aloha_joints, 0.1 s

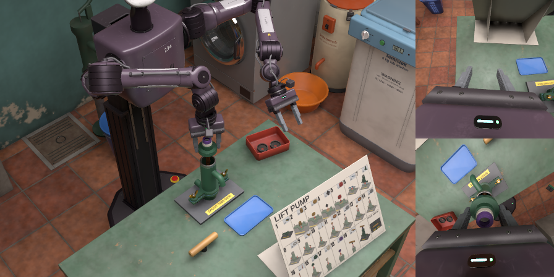R joints 134 25 -121 113 -65 31 -149, 430 -90 272, 1 0 -100, -59 -81 0, 65. L joints 98 74 -108 122 -39 -24 -69, 553 236 210, 69 -19 -70, -27 -96 0, 57. Torso joints 753. Base. Camera 1274 -976 1547, -48 51 -71, 74 67 -3
[1.718, 1.292, -1.879, 2.128, -0.679, -0.425, -1.201, 0.52, 2.336, 0.432, -2.117, 1.975, -1.130, 0.546, -2.605, 0.59, 0.753, 0.000, 0.000, 0.000]

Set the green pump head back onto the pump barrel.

[1.719, 1.293, -1.879, 2.130, -0.678, -0.426, -1.201, 0.52, 2.302, 0.431, -2.130, 1.984, -1.109, 0.502, -2.596, 0.45, 0.753, 0.000, 0.000, 0.000]
